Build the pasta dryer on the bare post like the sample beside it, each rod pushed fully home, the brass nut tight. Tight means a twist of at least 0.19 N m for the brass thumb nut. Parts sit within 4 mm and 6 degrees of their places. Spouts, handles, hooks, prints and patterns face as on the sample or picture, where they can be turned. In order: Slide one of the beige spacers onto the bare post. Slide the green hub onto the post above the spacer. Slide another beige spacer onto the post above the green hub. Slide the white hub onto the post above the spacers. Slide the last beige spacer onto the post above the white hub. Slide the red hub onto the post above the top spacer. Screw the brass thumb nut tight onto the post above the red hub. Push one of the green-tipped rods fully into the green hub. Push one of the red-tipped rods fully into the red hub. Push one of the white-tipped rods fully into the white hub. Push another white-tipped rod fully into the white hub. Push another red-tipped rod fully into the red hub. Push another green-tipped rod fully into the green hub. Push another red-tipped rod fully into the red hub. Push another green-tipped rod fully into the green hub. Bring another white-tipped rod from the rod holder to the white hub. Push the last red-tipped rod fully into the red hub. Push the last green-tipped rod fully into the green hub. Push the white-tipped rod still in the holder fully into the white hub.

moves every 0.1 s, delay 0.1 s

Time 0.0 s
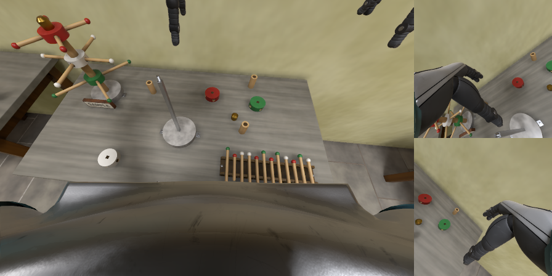C565 R587539332500600500500500600096t515488623i521606624m504606625e624495245 L483543339500600500500500400096t515512623i521394624m504394625e412511300 E500565

hold
R499508498500499502500t500506501i500494501m500494500 L494505498499503500500
R497520495501498506500t500511501i500489501m500488500 L484512496499507501500
R496534493502497511500t500511501i500488501m500488500 L473519493498512502500
R495545490503496514500t500512500i500488500m500488500 L464525491497516502500
R492551491503496515500t500512500i500489500m500488500 L460530489497518502500
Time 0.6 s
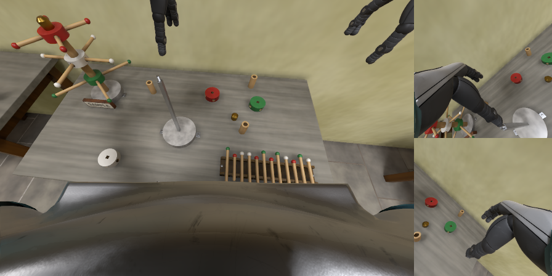C565 R585550330488599502496498600080t515499624i521593626m504594625e629504243 L474549337498600498487498401096t515512623i521394624m504394625e404515298 E500565

R489552493502496514500t500512500i500489500m500488500 L459533487497519502500
R486552497500496512500t500506500i500497500m500498500 L460535485498519502500
R484553500499497511500t501520498i500488499m500494499 L461537484499518501500
R484553501498497511500t500503500i500497500m500497500e495549500 L462538483499517501500
R484552503497497510500t501512499i500491499m500493499e491555503 L464539482500517500500
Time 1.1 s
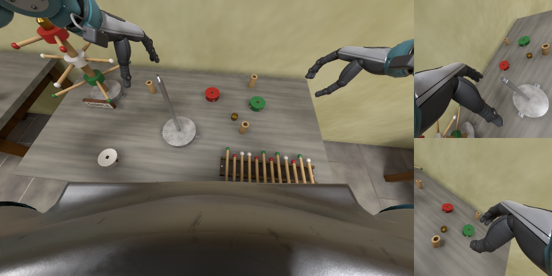C565 R577578328465594502490495599046t516519624i521578625m504582625e635539241 L453568329494600496454494411096t515512623i521394624m504394625e381529281 E500565

R484552505497496509500t500493500i500503500m500499500 L466539481500518500500
R484552506497496508500 L466540480500518499500
R485552506497495508500 L467541480501517499500
R486553506497494508500 L468541480501517499500
R486552505497494507500 L468541480500518499500
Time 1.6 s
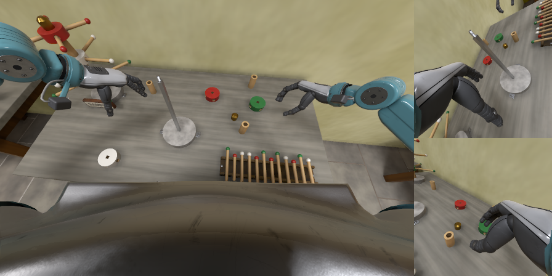C565 R568606330450586492482498598051t516514624i521579625m504580625e628565244 L435590318495600499428496431096t515512623i521394624m504394625e367537256 E500565

R484549504498494506500 L468542480500519498500
R482539501498495504500 L469542480500519498500
R482526499499497503500 L471540480500519498500
R488514499 L475534483500516498500
L481526488500512498500
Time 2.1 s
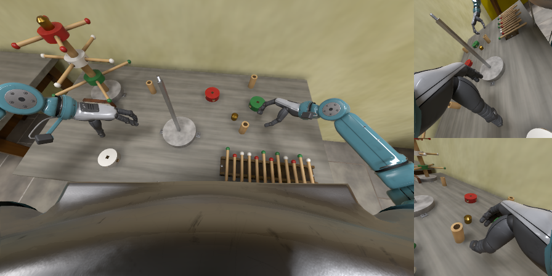C565 R559626331443581485474500597051t515514624i521580625m504580625e617581247 L418612307499600500409499458096t515512623i521394624m504394625e364537242 E500565

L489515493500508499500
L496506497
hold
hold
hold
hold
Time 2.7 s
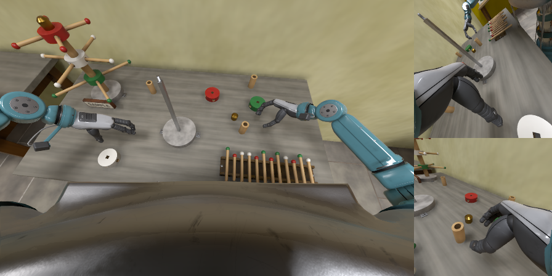C565 R558627331443581485474500597051t515514624i521580625m504580625e617582247 L414617305500600500406501467096t515512623i521394624m504394625e364538241 E500565

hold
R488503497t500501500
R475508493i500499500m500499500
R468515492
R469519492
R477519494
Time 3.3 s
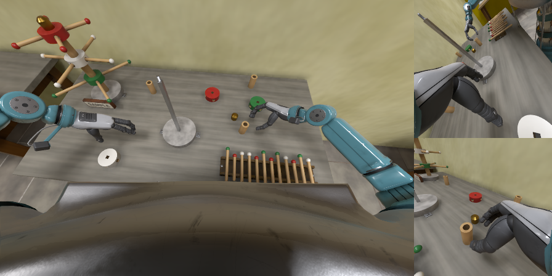C565 R550630329443581485474500597050t516514624i521579625m504579625e614585247 L414617305500600501406501467096t515512623i521394624m504394625e364538241 E500565

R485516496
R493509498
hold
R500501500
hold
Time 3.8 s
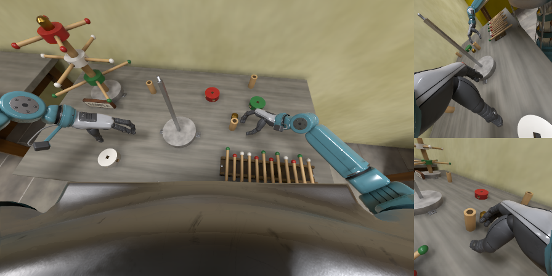C565 R543637327443581485474500597050t516514624i521579625m504579625e609590247 L414617305500600501406501467096t515512623i521394624m504394625e364538241 E500565

R500500500
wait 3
Rt500499500i500501500m500501500
hold
R504495501
R510486503
R515479505500499500500
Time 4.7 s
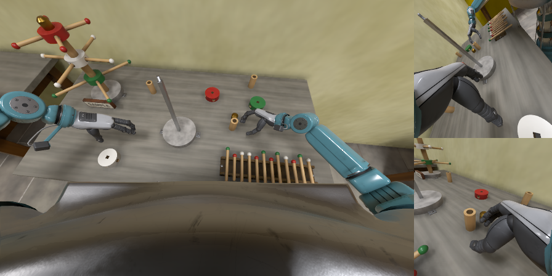C565 R543636327443581485474500597051t515514624i521580625m504580625e610589247 L414617305500600500406501467096t515512623i521394624m504394625e364538241 E500565

R517475506500498500500
R514478509500496500500
R507486513500492500500
R500494517499487500500
R496499521499484500500
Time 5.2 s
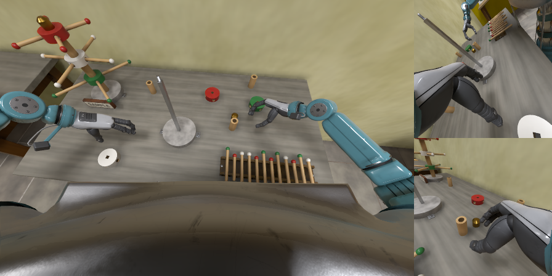C565 R550626331445581481468500595051t515514624i521580625m504580625e614584251 L414617305500600501406501467096t515512623i521394624m504394625e364538241 E500565

R494501522500482500500
R493501522500482500500
R492501521500483500500
R492501518501484500500
R490502510501487500500
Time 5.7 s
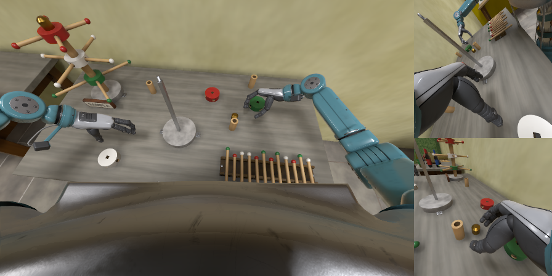C565 R547626343454581463437500578051t515514624i521580625m504580625e599583275 L414617305500600500406500467096t515512623i521394624m504394625e364538241 E500565

R487504500500492500500
R489504496
R495502496500499499500
hold
R501500500500500500500
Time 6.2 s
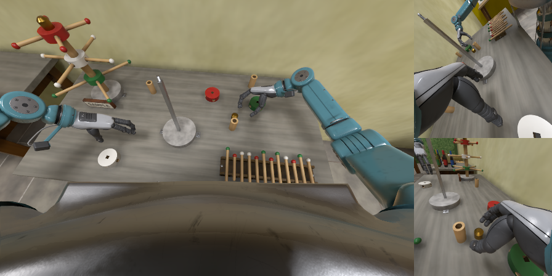C565 R542627343459581458429500571051t515514624i521580625m504580625e596583278 L414617305500600501406501467096t515512623i521394624m504394625e364538241 E500565

hold
hold
hold
hold
R490503492
R481507483
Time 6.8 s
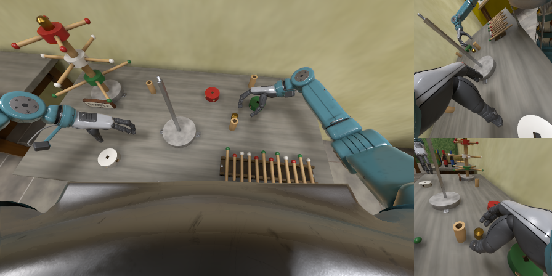C565 R542627343458581458429500571051t515514624i521580625m504580625e596583278 L414617305500600500406501467096t515512623i521394624m504394625e364538241 E500565

R476514478
R477519479
R482519484
R489516490
R495510495
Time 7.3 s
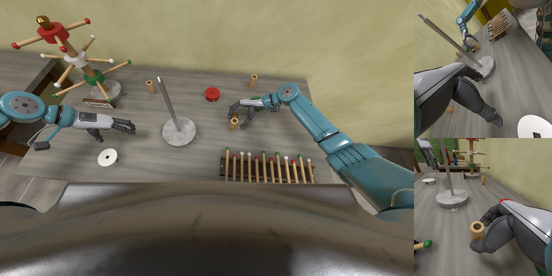C565 R531635333458581458429500571051t515514624i521580625m504580625e595589271 L414617305500600500406501467096t515512623i521394624m504394625e364538241 E500565

hold
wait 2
Rt500506500i500495500m500495500
Rt500511500i500489500m500489500
Rt500512500i500488500m500489500
Rt500501500i500499500m500501500
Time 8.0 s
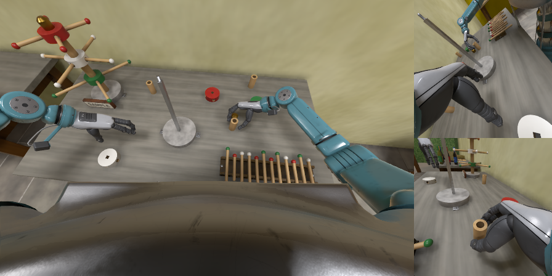C565 R531637332458581458429500571041t516518624i521575625m504575625e595590270 L414617305500600501406501467096t515512623i521394624m504394625e364538241 E500565

Rt500505499i500497499m500500499
Rt500501500i500497500m500496500
Rm500496500
Rt500497501i500502501m500497501
Rt500502500i500498499m500501500
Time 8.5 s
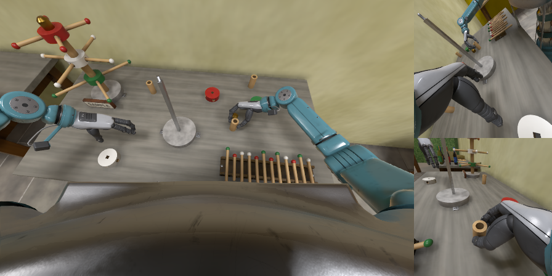C565 R531637332458581458429500571030t515524624i521568626m504568625e595590270 L414617305500600501406501467096t515512623i521394624m504394625e364538241 E500565

Rt500510498i500493498m500498499
Rt501515497i500490498m500496499
hold
Rt502513497i499490498m500496499
Rt502514497i499489497m500495499
